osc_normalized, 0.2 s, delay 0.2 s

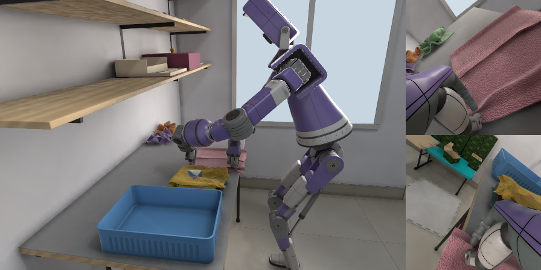R 288 151 15, 0 0 -100, 8 100 0, 0, tips 16 37 121, 17 57 122, 6 43 71, -10 40 63. L 502 162 15, 0 0 -100, 0 100 0, 0, tips 17 -37 121, 17 -57 122, 6 -43 71, -10 -40 63. Base. Camera 181 1299 569, 21 -92 -32, -98 -21 -3

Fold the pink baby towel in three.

[0.003, -0.015, 0.001, 0.000, 0.000, 0.000, 1.00, 0.001, 0.017, 0.001, 0.000, -0.015, -0.003, 0.001, 0.000, -0.018, 0.000, 0.000, -0.014, -0.003, -0.017, -0.003, 0.000, 0.000, 0.000, 1.00, 0.001, -0.019, -0.001, 0.003, 0.018, -0.002, 0.001, 0.000, -0.018, 0.000, 0.000, -0.012, 0.000, 0.000, 0.000]
